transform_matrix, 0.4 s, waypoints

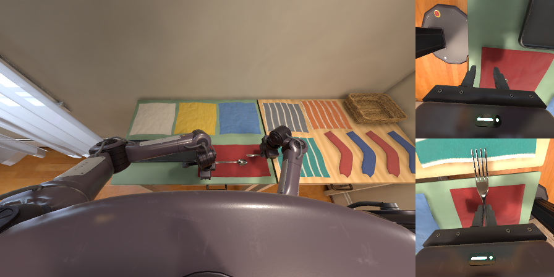R 425 -307 836, 0 0 -100, -100 -1 0, 7. L 325 9 832, 0 0 -100, 100 0 0, 40. Base. Head 0 60. Camera 122 -1 1548, 49 0 -87, 0 -100 0
right matrix: 0.005 -1.000 0.000 0.425 -1.000 -0.005 0.002 -0.307 -0.002 0.000 -1.000 0.836; gripper: 0.007
left matrix: -0.003 1.000 -0.002 0.325 1.000 0.003 -0.001 0.009 -0.001 -0.002 -1.000 0.832; gripper: 0.040
base: 0.000 0.000 0.000
head: 0.001 1.051

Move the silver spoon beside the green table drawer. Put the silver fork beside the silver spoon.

right matrix: 0.005 -1.000 0.000 0.398 -1.000 -0.005 0.001 -0.183 -0.001 0.000 -1.000 0.833; gripper: 0.000
head: 0.001 1.049
